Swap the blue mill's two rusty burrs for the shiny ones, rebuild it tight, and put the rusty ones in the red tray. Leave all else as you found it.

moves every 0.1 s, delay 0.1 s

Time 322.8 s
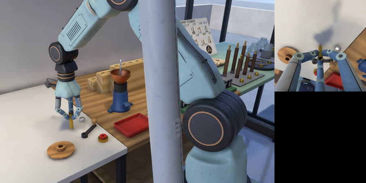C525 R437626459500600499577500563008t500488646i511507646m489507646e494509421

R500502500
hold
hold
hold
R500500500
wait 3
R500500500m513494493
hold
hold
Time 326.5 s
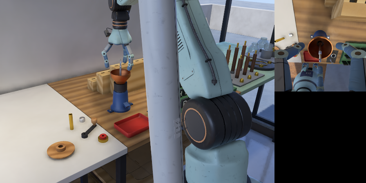C525 R481590506500600499597500524095t500444647i548528646m452528647e517503430

R500504500
hold
hold
hold
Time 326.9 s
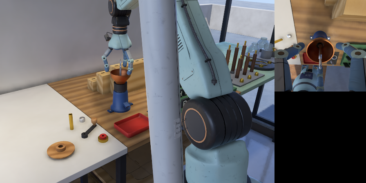C525 R481592506500600500597500523095t500444647i548528646m452528647e517503430

R500505500t500505500i495497500m504498500
R500511500
R500513500i495497500m504498500
R500511500t500504500i496497500m504498500
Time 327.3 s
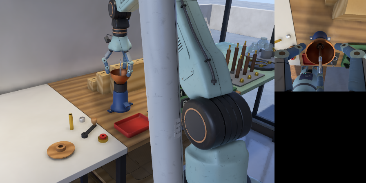C525 R481595506500600500597500523087t500449647i544525646m455526647e516504431

R500507500t500504500i496497500m500500499
Rt500500501i500500501m499500500
Rt500503500i495497500m505497500
Rt500507499i490495499m510494499
Rt500510499i487493498m513493499
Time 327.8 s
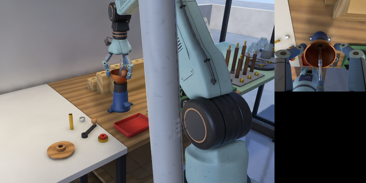C525 R481597506500600500597500523082t500451647i542524646m456525647e516504431

Rt500509499
Ri488493498
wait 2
R500495500
R500488500
R501476500500501500500
R500465500
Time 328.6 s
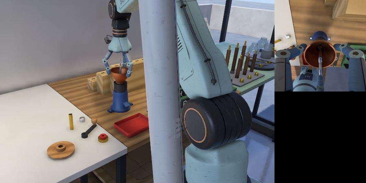C525 R482592506500600500597500523082t500451647i542524646m456525647e517503430

R500452500500501500500
R500445500500502500500
R499444500500502500500
R496452500499502500500
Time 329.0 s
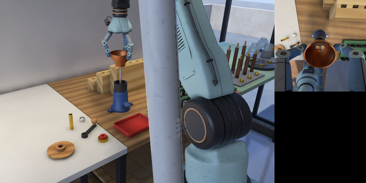C525 R481569506500600500598500521082t500451647i542524646m456525647e518500427

R486470502499502500500
R474488504
R463509507500502500500
R455524508500503500500
